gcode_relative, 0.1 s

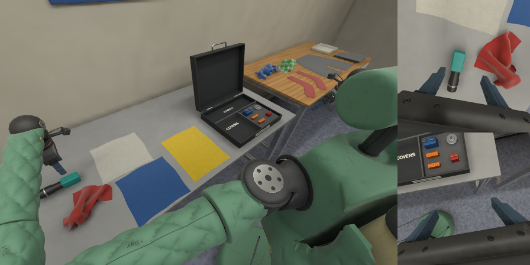R 520 -360 235, 36 21 -91, 50 -86 0, 110. L 415 923 147, 0 -1 -100, -89 -46 0, 74. Base. Camera -131 481 772, 70 -18 -69, -22 -98 4

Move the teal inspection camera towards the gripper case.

T2 G91 G1 X-1.3 Y4.5 Z-8.5
